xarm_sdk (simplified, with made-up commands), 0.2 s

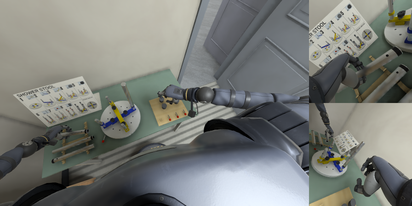R 371 -173 303, 28 30 -91, 62 67 41, 14, tips 17 26 106, 17 67 107, 6 44 74, -10 40 66, -22 39 59. L 449 486 97, 0 -8 -100, -98 21 -2, 22, tips 15 -28 124, 24 -64 125, 6 -65 125, -10 -42 56, -22 -42 51. Base. Head -20 62. Camera 111 -21 820, 44 -16 -88, -34 -94 0
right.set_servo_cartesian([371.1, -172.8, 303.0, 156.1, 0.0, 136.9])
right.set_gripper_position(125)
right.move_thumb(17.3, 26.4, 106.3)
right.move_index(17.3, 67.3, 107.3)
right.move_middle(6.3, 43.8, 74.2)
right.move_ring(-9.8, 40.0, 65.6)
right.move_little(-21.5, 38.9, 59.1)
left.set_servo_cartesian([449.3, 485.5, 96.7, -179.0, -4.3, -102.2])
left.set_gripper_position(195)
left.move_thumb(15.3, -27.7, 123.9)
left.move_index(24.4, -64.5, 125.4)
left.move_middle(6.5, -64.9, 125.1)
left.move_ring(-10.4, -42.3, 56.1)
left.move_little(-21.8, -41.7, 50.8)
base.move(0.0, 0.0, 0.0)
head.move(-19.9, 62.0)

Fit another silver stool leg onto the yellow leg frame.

right.set_servo_cartesian([370.8, -173.2, 302.8, 156.1, 0.0, 136.9])
right.set_gripper_position(126)
right.move_thumb(17.3, 26.0, 106.4)
right.move_index(16.5, 67.2, 108.0)
right.move_middle(6.3, 43.8, 74.3)
right.move_ring(-9.8, 40.0, 65.7)
right.move_little(-21.0, 39.0, 58.4)
left.set_servo_cartesian([453.2, 474.8, 100.7, -177.6, -6.9, -110.8])
left.set_gripper_position(65)
left.move_thumb(18.2, -53.8, 114.0)
left.move_index(22.0, -49.9, 120.5)
left.move_middle(5.3, -52.3, 120.1)
left.move_ring(-10.6, -42.5, 55.9)
left.move_little(-21.5, -41.6, 50.7)
head.move(-19.8, 61.9)
